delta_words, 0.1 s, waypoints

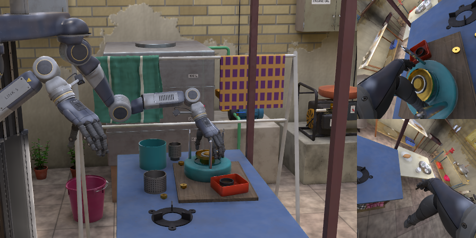R -253 403 1226, 0 100 0, 88 0 -48, 96, tips 15 -12 123, 21 106 124, 4 106 125, -13 107 122, -28 104 102. L 113 622 1816, 3 100 5, -58 -2 81, 96, tips 15 17 120, 21 -110 121, 4 -111 123, -12 -112 119, -27 -104 102. Base. Camera 735, 0 26 97, 100 1 0

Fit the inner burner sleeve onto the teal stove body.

R right 0 tipaway 0 L up 17 away 1 tipaway 0t500501500i500500500m500500500r500500500l499497498 B500500500
